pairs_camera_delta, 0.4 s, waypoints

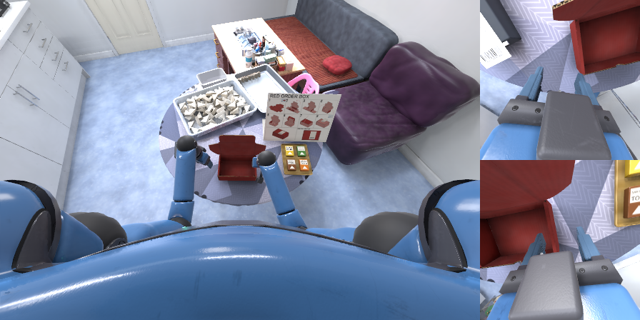R 111 25 881, 1 12 99, 100 0 -1, 64. L -186 15 843, 11 34 93, 90 36 -23, 64. Base. Head 0 62. Camera 897, 0 -47 -88

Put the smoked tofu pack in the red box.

R: position x=+143 y=-17 z=+23 rotation rx=-20.0 ry=+0.0 rz=+0.6 | L: position x=+0 y=+0 z=+2 rotation rx=-0.1 ry=+0.0 rz=+0.0
